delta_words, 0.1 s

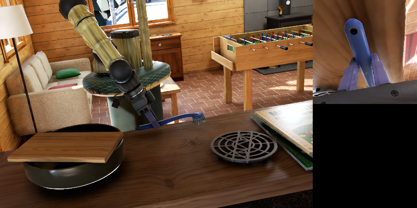R -52 466 1094, 42 91 2, -5 0 100, 24. Camera 513, -4 34 94, 99 11 0

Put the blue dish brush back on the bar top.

R right 38 away 4 tipaway 0 close 24
